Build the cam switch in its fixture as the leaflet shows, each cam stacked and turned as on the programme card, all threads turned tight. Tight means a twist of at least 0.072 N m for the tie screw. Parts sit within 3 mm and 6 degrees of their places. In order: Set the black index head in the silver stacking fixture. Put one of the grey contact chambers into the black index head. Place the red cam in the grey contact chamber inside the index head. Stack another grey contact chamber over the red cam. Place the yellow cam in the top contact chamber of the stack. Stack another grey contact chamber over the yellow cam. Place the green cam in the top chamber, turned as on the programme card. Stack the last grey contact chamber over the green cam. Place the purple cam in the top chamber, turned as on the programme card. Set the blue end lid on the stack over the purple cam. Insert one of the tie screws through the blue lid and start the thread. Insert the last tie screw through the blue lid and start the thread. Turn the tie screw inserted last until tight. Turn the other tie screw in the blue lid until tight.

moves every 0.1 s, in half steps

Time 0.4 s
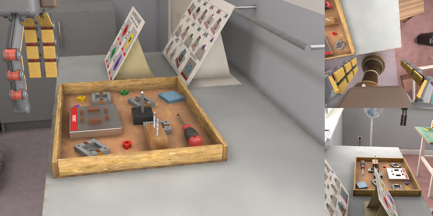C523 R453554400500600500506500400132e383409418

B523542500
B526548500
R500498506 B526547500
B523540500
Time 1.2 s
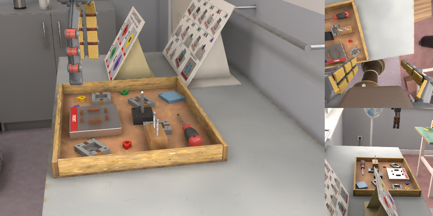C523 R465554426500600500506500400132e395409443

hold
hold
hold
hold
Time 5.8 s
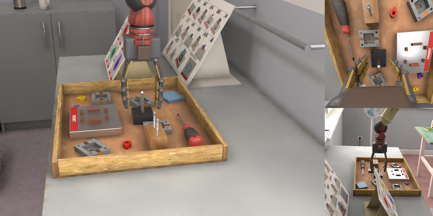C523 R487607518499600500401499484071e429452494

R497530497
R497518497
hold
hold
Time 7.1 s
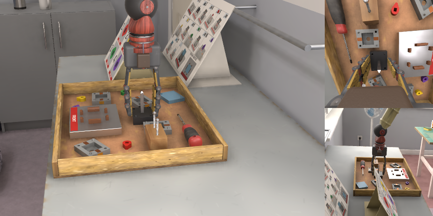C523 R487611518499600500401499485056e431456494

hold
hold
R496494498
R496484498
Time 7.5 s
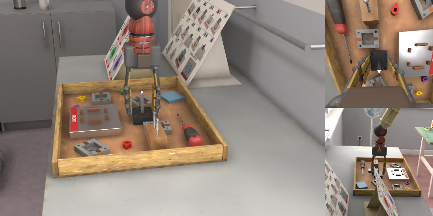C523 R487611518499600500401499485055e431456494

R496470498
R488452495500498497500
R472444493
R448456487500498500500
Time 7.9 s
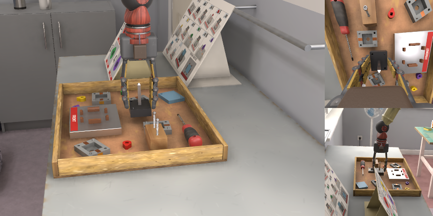C523 R484604517501600500401501484055e427448493

R429474480
R409492476500498503500
R402494474501496501500
R407496476
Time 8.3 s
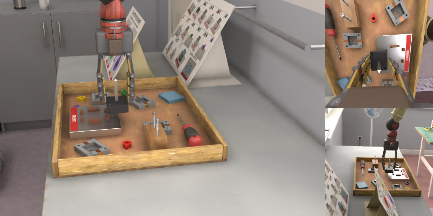C523 R467601513500600500402500483055e420440492

R422496478499498501500
R446496484499498501500
R467498489
R485496495
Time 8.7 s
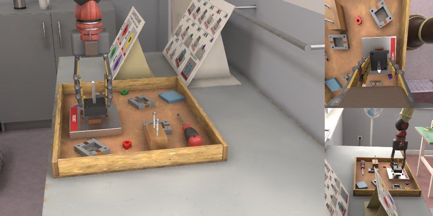C523 R455601510500600500402500481055e415437491

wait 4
R499496499
hold
hold
R499496499
R499498499
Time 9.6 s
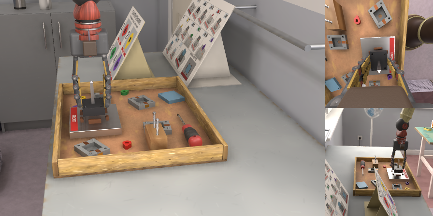C523 R455601510500600500402500481055e415436491

R499508499
R499518499
R497520497
R499514499
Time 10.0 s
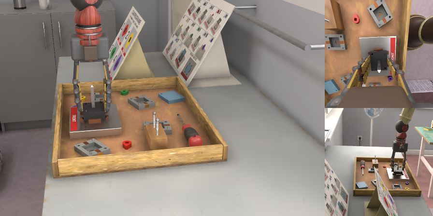C523 R455605510500600500402500481055e417439492

hold
hold
hold
R499498499500500500511
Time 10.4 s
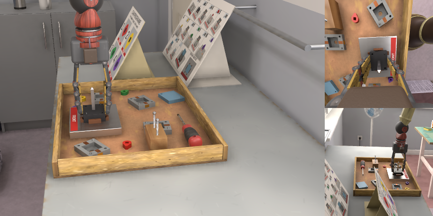C523 R455606510500600500402500481055e417440492

R499498499
hold
hold
hold
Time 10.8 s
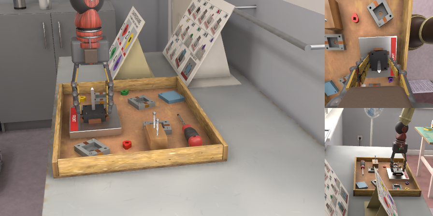C523 R455606510500600500402500481067e418440492

hold
hold
hold
R497480497500500500504
R499460499
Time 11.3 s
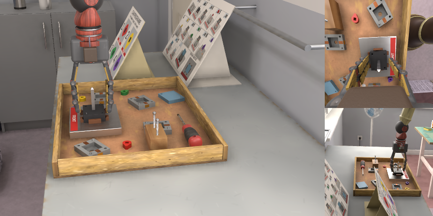C523 R455604510500600500402500481066e417440492

R501430501501498499500
R502414506500494500500
R519408521500486500500
R534420539500478500500
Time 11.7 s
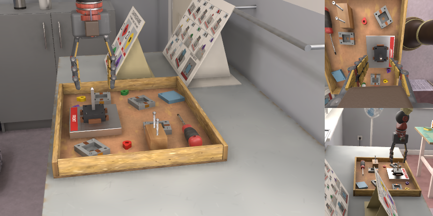C523 R457588513501600500403501475070e410429490

R556450563500468500500
R572486581499464501500
R579528593500466503500
R582556596501470501500
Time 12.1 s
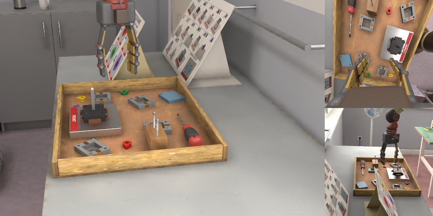C523 R472587530499600499412499453070e414434497

R573574585501480499500
R562578570
R540564548503498497500
R524540527
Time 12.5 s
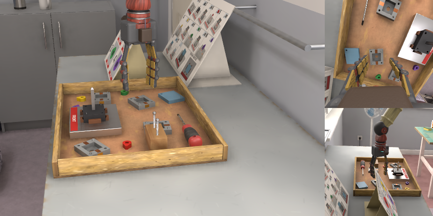C523 R484602544498600499415498447070e424453507

R509516510
hold
hold
hold
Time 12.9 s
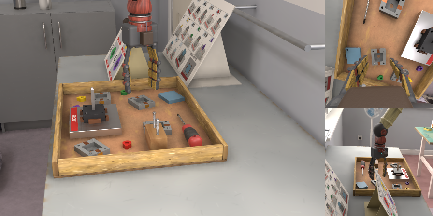C523 R485604544500600500415500447070e425456508

hold
R499502499
R499508499
R497518497
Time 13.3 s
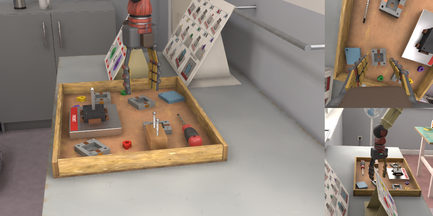C523 R485605545500600500415500447070e425456508

R497526497
R497530497
R499528499
R497522497
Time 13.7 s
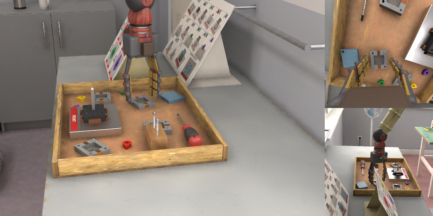C523 R485612545500600500415500447070e427461509

R496514496
R499502499
hold
hold
R497496497499500499476
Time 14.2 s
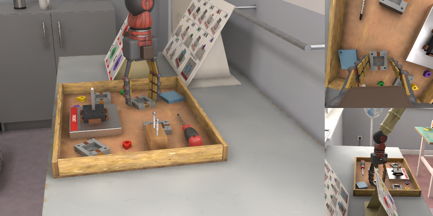C523 R485613544500600500415500447070e427463509

hold
hold
R499496499
hold
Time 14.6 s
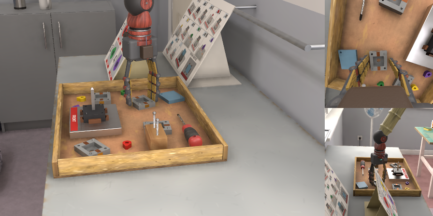C523 R485613544500600499415500447063e427463509

hold
hold
hold
hold
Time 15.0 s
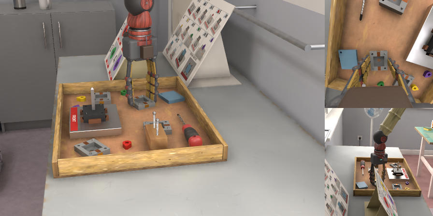C523 R485613544500600499415500447055e427463509

hold
R499490499
R497478497
R493454493501504499500
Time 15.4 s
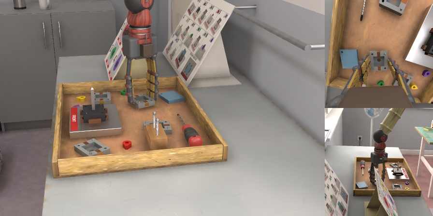C523 R485611544500600500415500447055e427462509

R485430484500508500500
R472414469501516501500
R458408452501526501500
R442412434500532500500
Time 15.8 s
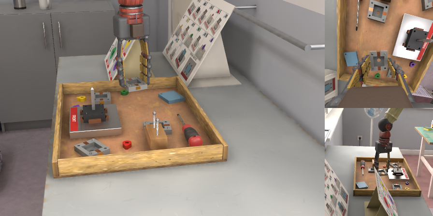C523 R478595537501600501409502460055e421446504

R430422421499534501500
R422442412497532503500
R420468410498526504500
R429488416498518504500
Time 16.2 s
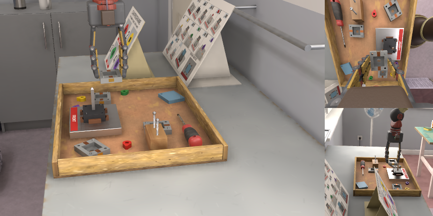C523 R463585520501600501402501479055e411430493

R441496430
R456496448
R470498466
R480498480
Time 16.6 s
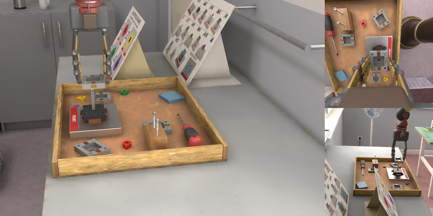C523 R455585511500600500402500481055e407426488

Re507496502
hold
hold
hold
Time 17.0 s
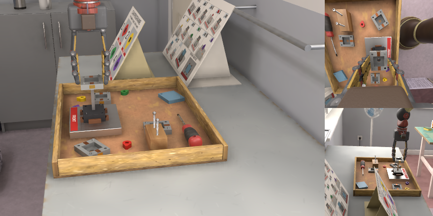C523 R455585510500600500402500481055e407425488

hold
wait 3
R500498497
R500506497
R497516497
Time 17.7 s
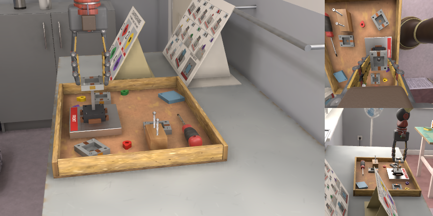C523 R455586510499600500402499481055e408426488

R497528497
R499534499
R499544499
R499548499500500497500
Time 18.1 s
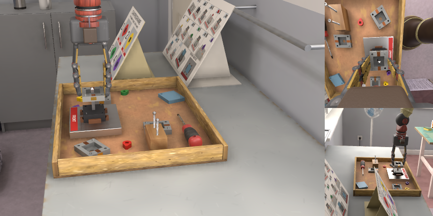C523 R455595510499600500402499481055e412431490

R495544497
R497532497
R499520499
R497514497
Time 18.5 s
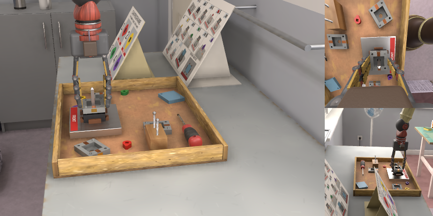C523 R455602510500600500402500481055e415437492

hold
hold
R499498499
hold
R499498499500500500525
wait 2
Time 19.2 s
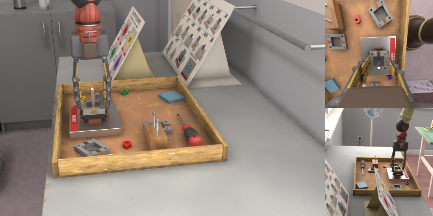C523 R455602510500600500402500481055e416438492

hold
hold
hold
hold
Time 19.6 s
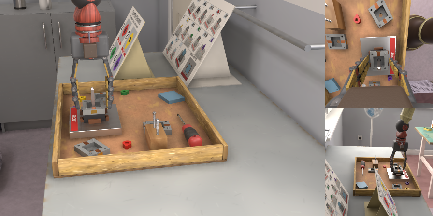C523 R455603510500600500402500481070e416438492

hold
hold
hold
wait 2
R497480497500500500460
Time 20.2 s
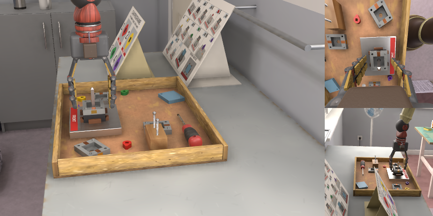C523 R455603510500600499402500481080e416438492

R497460497500500500460
R502432496501502499460
R505416490
R517412474501506501500
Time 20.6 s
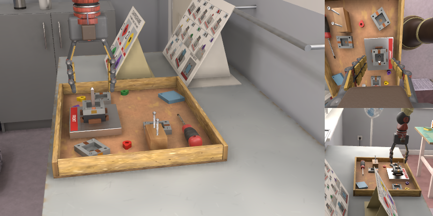C523 R456589509501600500402501482080e410429489

R531428457500512503500
R549462432500518503500
R568496413499520501500
R572538404500520500500
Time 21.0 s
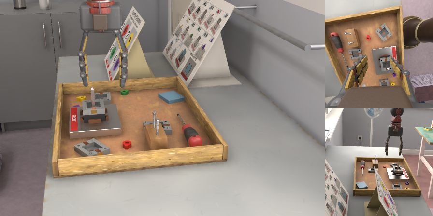C523 R467583495499600501400499494070e411425479

R571562405499518499463
R554580420499514499500
R540582440497510497500
R520568466
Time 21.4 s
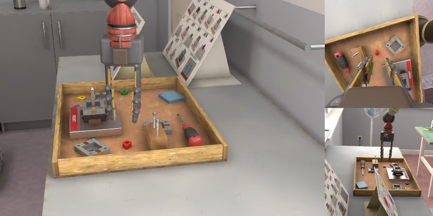C523 R478600480499600500400499503037e424438471

R508542485
R500518494
hold
hold
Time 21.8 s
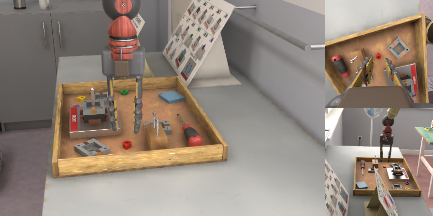C523 R479604479500600500400500503037e428443471

hold
hold
R499502499
R499508499
R499520499
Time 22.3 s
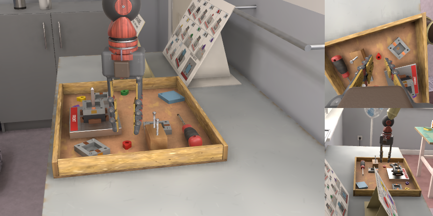C523 R479605479500600500400500503037e428444471

R499528499
R497532497
R497530497
R497522497
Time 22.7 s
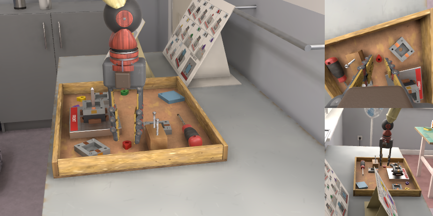C523 R479611479500600500400500503037e431449471

R497514497500502500500
R497504497
hold
hold
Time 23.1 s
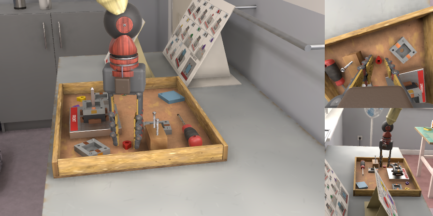C523 R479614479500600500400500504037e432451472

R499496499
R499496499501500499476
hold
hold
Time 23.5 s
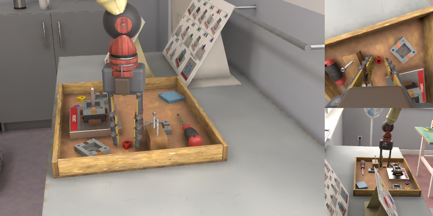C523 R479613479501600500400501504037e432450471

hold
hold
hold
hold
